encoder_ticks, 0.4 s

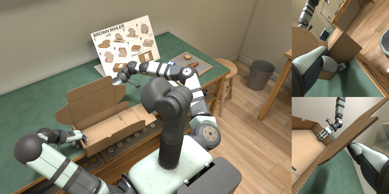R joints 112 33 57 72 1 -54 -87, 574 -64 909, 2 44 -90, 4 90 44, 24, tips 47 87 62, 22 119 84, 4 129 85, -15 122 82. L joints 136 25 1 101 -34 -41 -85, 462 160 815, 0 -16 -99, 1 99 -16, 5, tips 13 -34 103, 18 -51 104, 3 -52 104, -11 -53 102. Torso joints 564. Base. Camera -223 311 1753, 57 -44 -70, -61 -80 1
3323,2426,2699,2872,2055,1430,1053,24,47,87,62,22,119,84,4,129,85,-15,122,82,3600,2336,2061,3202,1656,1583,1083,5,13,-34,103,18,-51,104,3,-52,104,-11,-53,102,564,0,0,2048

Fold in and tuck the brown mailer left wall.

3296,2500,2671,2837,2029,1435,1046,24,47,87,62,23,122,80,4,129,86,-15,122,82,3579,2336,2060,3200,1660,1590,1077,0,15,-50,96,18,-44,102,4,-51,103,-11,-50,101,563,0,0,2048
